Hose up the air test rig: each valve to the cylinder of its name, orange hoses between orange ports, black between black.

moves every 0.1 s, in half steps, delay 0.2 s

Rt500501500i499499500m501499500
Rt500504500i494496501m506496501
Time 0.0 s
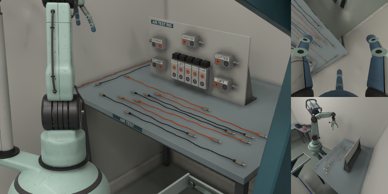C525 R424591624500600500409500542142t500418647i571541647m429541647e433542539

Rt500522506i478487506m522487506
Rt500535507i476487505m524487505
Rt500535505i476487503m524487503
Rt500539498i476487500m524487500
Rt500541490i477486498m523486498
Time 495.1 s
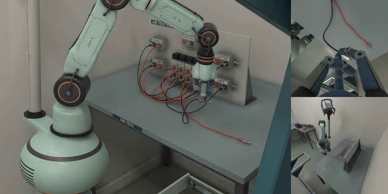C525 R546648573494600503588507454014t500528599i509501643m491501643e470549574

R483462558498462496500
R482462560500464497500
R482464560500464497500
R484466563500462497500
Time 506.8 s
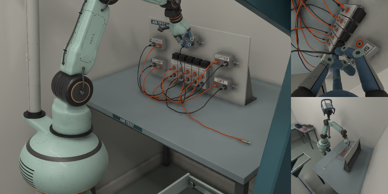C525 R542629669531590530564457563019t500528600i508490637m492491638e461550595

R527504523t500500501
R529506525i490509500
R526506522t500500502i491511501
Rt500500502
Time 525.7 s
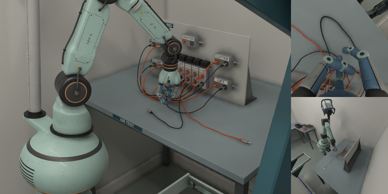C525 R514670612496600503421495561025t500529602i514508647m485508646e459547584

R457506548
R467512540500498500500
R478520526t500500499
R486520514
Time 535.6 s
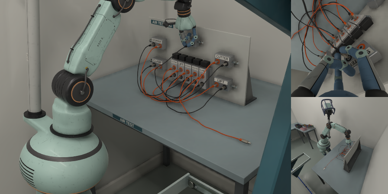C525 R543628670513598517557479579016t500527600i513501644m494498641e470558602

hold
hold
hold
R503500503508500494500
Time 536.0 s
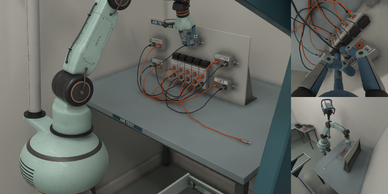C525 R543628670516597521557474578016t500527600i513501644m494497641e469557600

R504500504515500490500
R504500504517500488500
R504502504517500488500
R506502506512500490500
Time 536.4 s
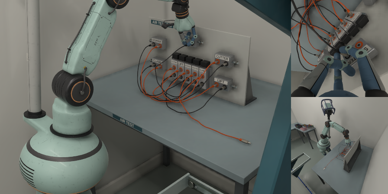C525 R543627670520594527555466576016t500527600i513501644m494496640e466554597

R509500508510502493500
R512500511508500494500
R512500511507500496500
hold
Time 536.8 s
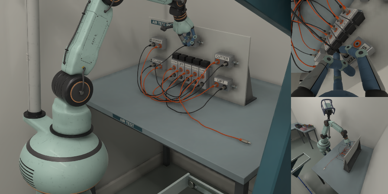C525 R544628671526590535553457573017t500527600i514500644m495494639e464552595

Rt500501502
Rt500501500
Rt500500499m509507498
R509502505
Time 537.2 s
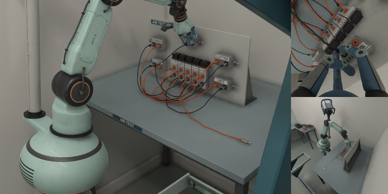C525 R544627672527589537553454572019t500528600i515499644m495492638e463551595

R510502507m509508498
R514502508t500500501m508508498
hold
R510502507
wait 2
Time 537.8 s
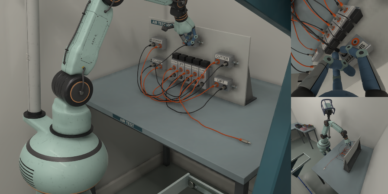C525 R545627672527589537553454572020t500528600i515501644m496490636e464552595

R503502503499500499500
R497502497497500500500
R496504493497500503500
R494504492496502504500
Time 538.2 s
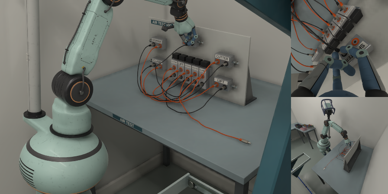C525 R545627672527589536552455572019t500528600i514502645m496491637e464552595

R491502492
R490500490496500502500
R491500492
R497500497499500501500t500500501
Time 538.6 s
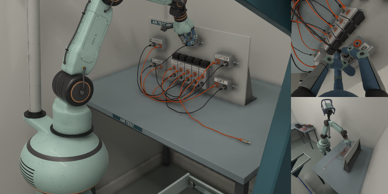C525 R543628670525591534554458573017t500528600i513508646m494498640e463551594

Rt500500502
hold
hold
Rt500500498i506503503m495504506
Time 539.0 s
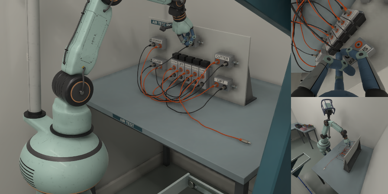C525 R543628669524591533554459574011t500528602i509506644m500499638e463551594

Rm486510509
hold
Rm486509506
Rm486511507
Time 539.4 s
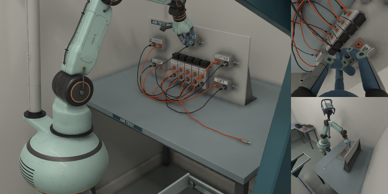C525 R542628669524591533554459574017t500528600i513508646m495502642e463551594

Rt500500501m491506503
Rm499500500
Rt500500502m503497498
Rm504497498
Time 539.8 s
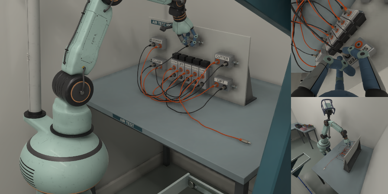C525 R543628669524591533554459574029t500528600i515509647m481512649e463551594

hold
hold
hold
R493504496501510499500
R486510492503518497500
